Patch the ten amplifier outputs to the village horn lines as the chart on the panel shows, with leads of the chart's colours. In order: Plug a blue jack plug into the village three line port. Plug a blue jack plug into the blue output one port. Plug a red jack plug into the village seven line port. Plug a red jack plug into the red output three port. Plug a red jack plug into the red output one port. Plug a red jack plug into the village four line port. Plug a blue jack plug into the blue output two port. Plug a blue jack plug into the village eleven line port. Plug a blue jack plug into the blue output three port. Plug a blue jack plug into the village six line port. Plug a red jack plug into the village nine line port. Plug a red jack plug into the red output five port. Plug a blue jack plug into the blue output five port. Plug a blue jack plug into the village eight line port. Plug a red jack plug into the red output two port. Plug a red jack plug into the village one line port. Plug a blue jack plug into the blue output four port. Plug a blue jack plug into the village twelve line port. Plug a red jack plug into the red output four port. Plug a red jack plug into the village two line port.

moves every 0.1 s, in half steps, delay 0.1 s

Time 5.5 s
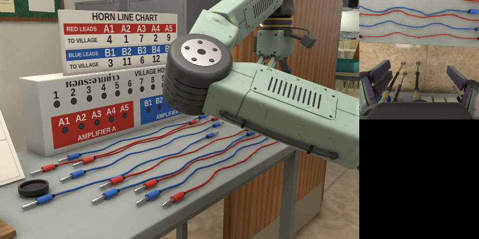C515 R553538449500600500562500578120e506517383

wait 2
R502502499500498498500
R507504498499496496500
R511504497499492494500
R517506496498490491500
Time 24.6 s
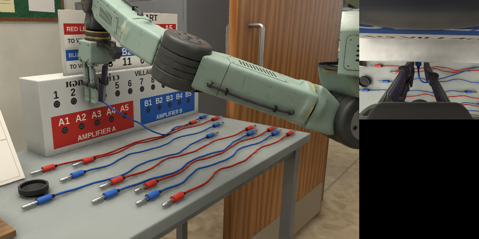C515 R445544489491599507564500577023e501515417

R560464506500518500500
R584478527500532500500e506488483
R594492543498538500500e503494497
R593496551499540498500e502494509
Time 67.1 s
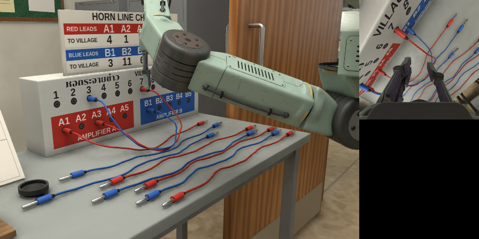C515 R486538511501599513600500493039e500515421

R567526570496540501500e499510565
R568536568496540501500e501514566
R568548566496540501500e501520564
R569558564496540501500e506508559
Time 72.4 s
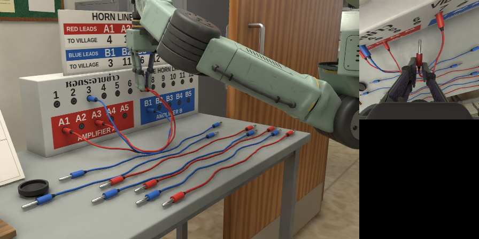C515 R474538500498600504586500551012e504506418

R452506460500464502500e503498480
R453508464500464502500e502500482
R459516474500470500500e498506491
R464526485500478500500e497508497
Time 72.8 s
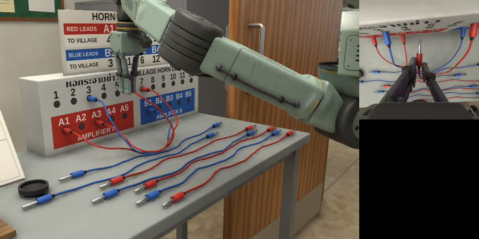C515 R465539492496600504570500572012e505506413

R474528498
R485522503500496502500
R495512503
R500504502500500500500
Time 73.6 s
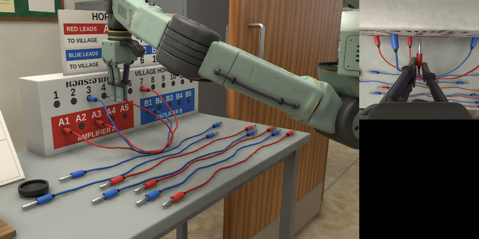C515 R460545492496600503564500577012e504508413

R482498516503498503500
R482500516505500505500
R479500518506500508500
R478500522507500506500
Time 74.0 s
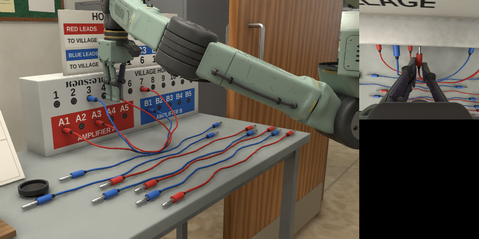C515 R456545495494600505563500578012e503509416

R474500524505500505500
R474498524505500505500
R478500522
hold
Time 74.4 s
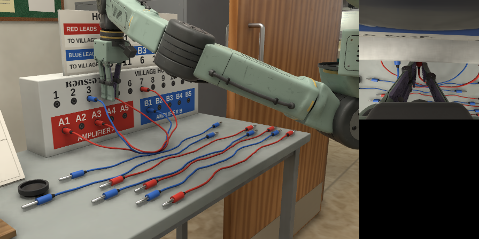C515 R453545498493600506563500578012e502510420

hold
R497500505
R502500500505500505510e505490481
R502500500503500503500e503494486
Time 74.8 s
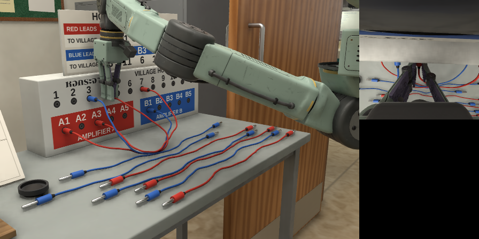C515 R453545498492599507563500578012e502510421

hold
hold
R502496499
R514478491500502500500
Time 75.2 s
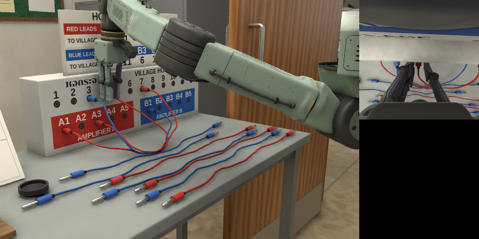C515 R453545498491599508563500578022e503510419

R530462487500508500516
R554464497500520500500
R574478510498532500500e509486482
R581492522499538498500e505492489
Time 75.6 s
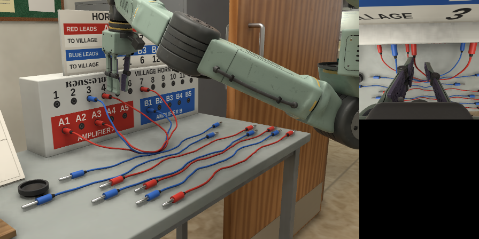C515 R461538497492599509570500571030e504507416

R576496525499540498500e502496499
R575498530499542498500e498502508
R572498534499540498500e496502516
R570500535499540498500e497500522
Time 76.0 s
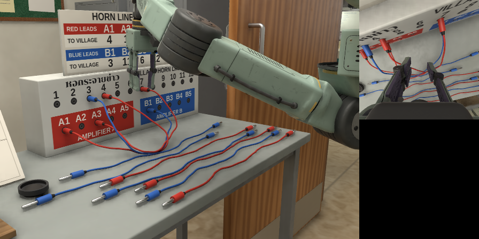C515 R477537503495599509587500549038e505506415

R565500536499540498500
R563500538498540500500
R564500540498540500500
R564502540498540500500
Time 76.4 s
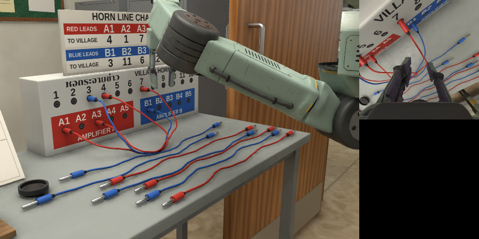C515 R490537511498600509597500522038e504507420

R562504540499540498500e499502539
R560510539498540500500e499502539
R560514539498538500500e498506541
R562524540498540500500e495514544
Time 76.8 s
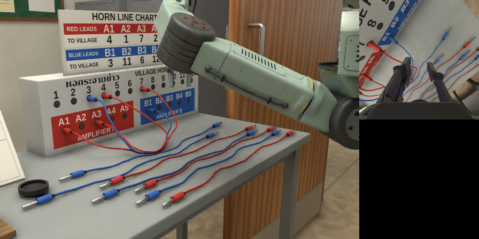C515 R503539519500600508600500494038e503507428

R562534540498540500500e496518542
R563544538498540500500e496522542
R563554538498540500500e496526542
R563568536500538500500
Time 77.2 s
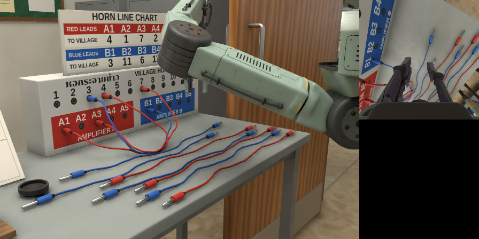C515 R516546527502600505594500466038e502511437

R558578533500534500500
R546578523500528500500
R533568516500520500500e495530521
R518550509500510500500
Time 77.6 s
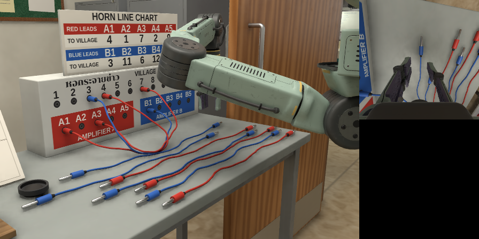C515 R526560533503600504585500447038e501519445

R507532504500504500500
hold
R500504500
hold
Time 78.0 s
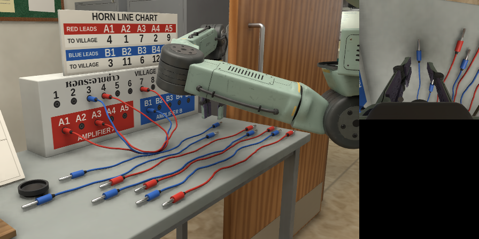C515 R528567534503600504582499443038e500522446

hold
R500516500502498500484
R500534500502496500500
R500544500
R500540500
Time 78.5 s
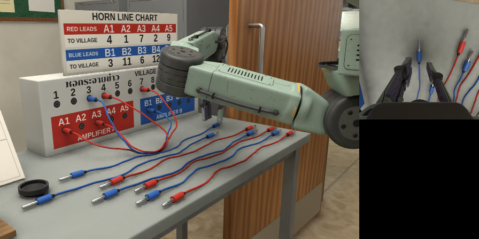C515 R528571534503600505583500444033e500524446

R500524500
hold
R500500500
R500500500500500500478
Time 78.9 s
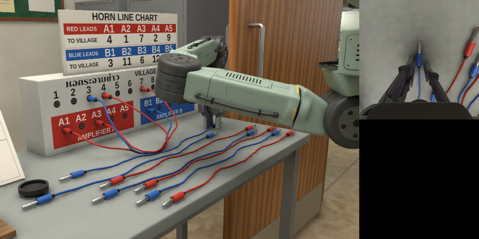C515 R528576534503600505583500444022e499527446

hold
hold
hold
hold
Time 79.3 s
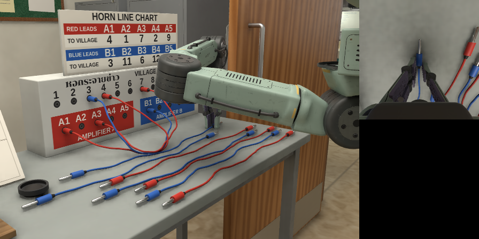C515 R528576534503600505583500444013e499527446

hold
hold
hold
hold
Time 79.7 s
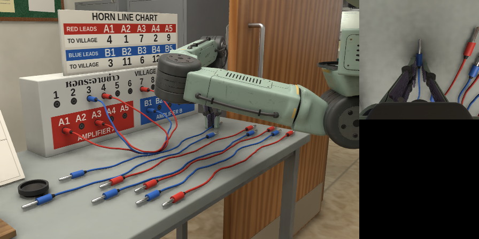C515 R528576534503600505583500444012e499527446

hold
R497476497500498500500e503480495
R493450494500496500500
R487418493500488500500
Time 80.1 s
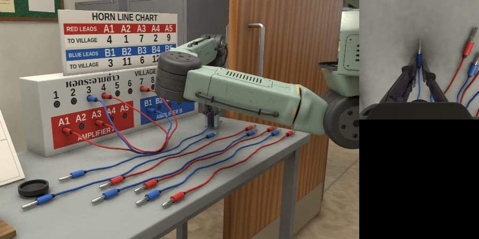C515 R528573534503600505584500445012e499526445

R483406496500478500500e513450497
R476398498500468500500e517444498
R475402500500464500500e519446498
R475418500500462500500e518452500
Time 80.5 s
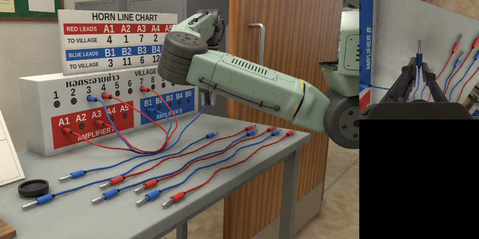C515 R524554533502600506592500460012e502516444

R475434502500462500500e518456500
R475450502500462500500
R473460502500460500500
R473472500500462500500
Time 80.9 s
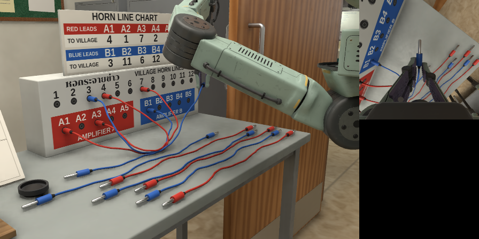C515 R519541533501600506599500487012e505507444

R475482500500462500500
R475490500500462500500
R473496500500462502500e507484496
R473500500500462502500e508484494
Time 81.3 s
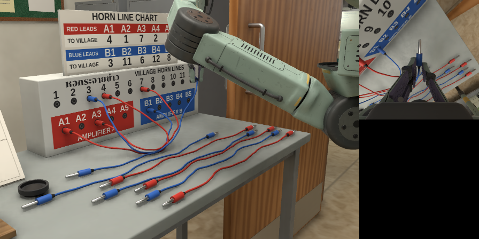C515 R514537533499600506599500514012e507504444

R473500502500460500500
R473502502502460500500e496506499
R473504502502460500500e491516504
R475504500500462500500e495512503
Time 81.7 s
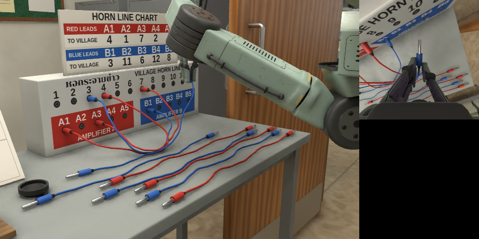C515 R509537533498600506592500538012e507503443

R475504500500462500500
R475506500500462502500
R473508500500462502500
R475522502500464500500
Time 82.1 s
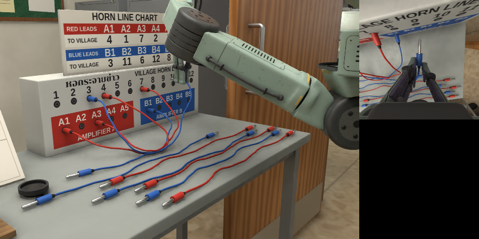C515 R503539533495600505577501564012e507504444

R476542505502470500500
R482566506502482500500e487522493
R488582505e483528492
R493580504500498500500e484532496
